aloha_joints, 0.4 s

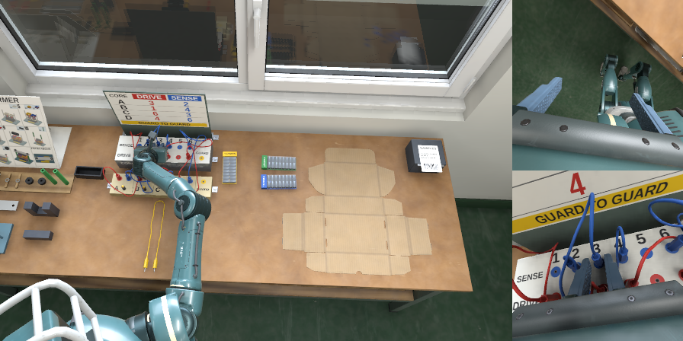R joints 96 26 -125 61 -122 46 -96, 729 -291 849, 68 -29 -67, -38 -92 0, 22. L joints 18 127 25 129 -34 96 -135, 226 271 1116, 0 0 -100, 0 -100 0, 110. Torso joints 312. Base. Camera -121 -360 2196, 42 -16 -89, -34 -94 1
[0.314, 2.212, 0.439, 2.253, -0.597, 1.680, -2.357, 1.00, 1.679, 0.446, -2.180, 1.064, -2.131, 0.795, -1.675, 0.20, 0.312, 0.000, 0.000, 0.000]

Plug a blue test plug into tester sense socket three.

[0.314, 2.211, 0.438, 2.254, -0.598, 1.680, -2.356, 1.00, 1.827, 0.548, -2.171, 1.354, -2.116, 0.944, -1.621, 0.20, 0.312, 0.000, 0.000, 0.000]
